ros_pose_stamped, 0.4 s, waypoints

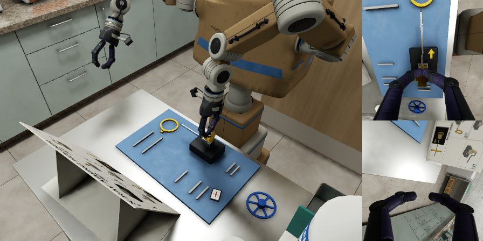R 435 -348 218, 65 14 -74, 70 28 66, 22, tips 0 -20 130, 0 19 131. L 336 83 105, 7 0 -100, -100 1 -7, 0, tips 0 7 145, 0 -7 146. Base. Camera 864 452 768, -53 -49 -69, -68 74 0
right_pose: {position: {x: 0.4349, y: -0.3482, z: 0.2181}, orientation: {x: 0.540, y: 0.762, z: 0.264, w: 0.241}}
right_gripper: {position: 0.0223}
right_thumb: {thumb_x: 0.0000, thumb_y: -0.0197, thumb_z: 0.1300}
right_index: {index_x: 0.0000, index_y: 0.0192, index_z: 0.1311}
left_pose: {position: {x: 0.3356, y: 0.0828, z: 0.1050}, orientation: {x: -0.705, y: 0.709, z: -0.026, w: 0.025}}
left_gripper: {position: 0.0000}
left_thumb: {thumb_x: 0.0000, thumb_y: 0.0066, thumb_z: 0.1450}
left_index: {index_x: 0.0000, index_y: -0.0069, index_z: 0.1459}
base: {forward: 0.0000, left: 0.0000, turn_left: 0.000}

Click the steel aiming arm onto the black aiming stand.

right_pose: {position: {x: 0.4353, y: -0.3481, z: 0.2179}, orientation: {x: 0.540, y: 0.763, z: 0.264, w: 0.240}}
right_gripper: {position: 0.0225}
right_thumb: {thumb_x: 0.0000, thumb_y: -0.0194, thumb_z: 0.1305}
right_index: {index_x: 0.0000, index_y: 0.0193, index_z: 0.1310}
left_pose: {position: {x: 0.3349, y: 0.0835, z: 0.0914}, orientation: {x: -0.705, y: 0.709, z: -0.025, w: 0.024}}
left_thumb: {thumb_x: 0.0000, thumb_y: 0.0025, thumb_z: 0.1437}
left_index: {index_x: 0.0000, index_y: 0.0009, index_z: 0.1435}
base: {forward: 0.0002, left: 0.0001, turn_left: 0.000}
